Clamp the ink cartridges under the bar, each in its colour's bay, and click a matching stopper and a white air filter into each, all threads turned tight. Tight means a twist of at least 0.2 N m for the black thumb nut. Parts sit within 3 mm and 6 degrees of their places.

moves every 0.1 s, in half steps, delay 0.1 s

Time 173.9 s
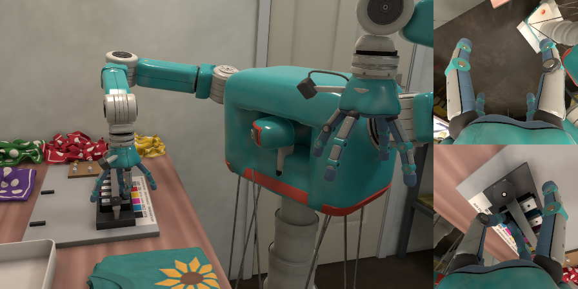C517 R445602468500600500450499586006t500491622i576500622m500511622r424500621e431534537 L556547381501600500437501577126t500573623i573500623m500427623r427500623e622514366

R500508503t500526479m500463464
R500508503501500498500t500527478m500462463
R500510503
R499516504i499500500
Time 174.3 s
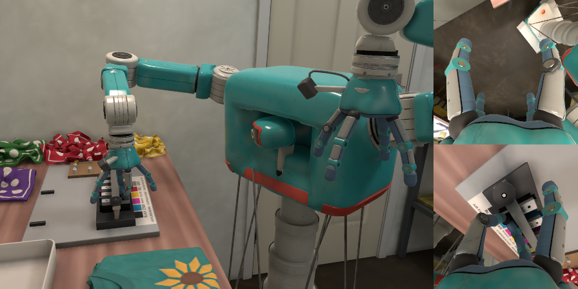C517 R445603468500600501450500586006t500491622i576500622m500510621r424500621e431534537 L556547381501600500437501577126t500573623i573500623m500427623r427500623e622514366

R498520506
R500526507504502498500
R499532509t500527477m500463465
R500530507
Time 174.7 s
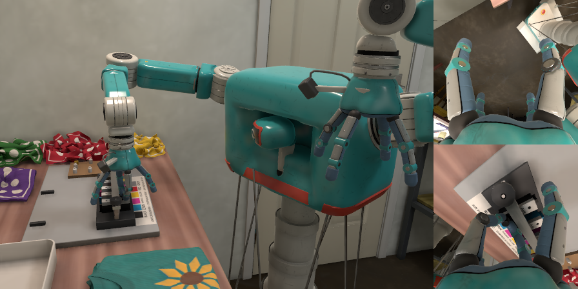C517 R445604468500600501450499587005t500491622i575500622m500510620r424500621e431535537 L556547381501600500437501577126t500573623i573500623m500427623r427500623e622514366

R501522508m500464468
R504504505503500500500
R505488503500500500500
R505484503
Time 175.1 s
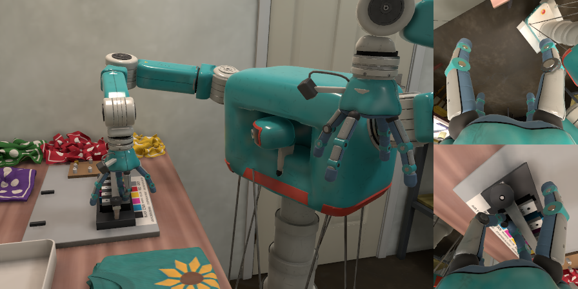C517 R445604468500600501450499587005t500491621i575500622m500509621r424500621e431535537 L556547381501600500437501577126t500573623i573500623m500427623r427500623e622514366

Rm500464466
Rt500523483i499500501m500468473r502500501
Rt500518489i497500501m500475482r504500502
R500498500t500513493m500481488
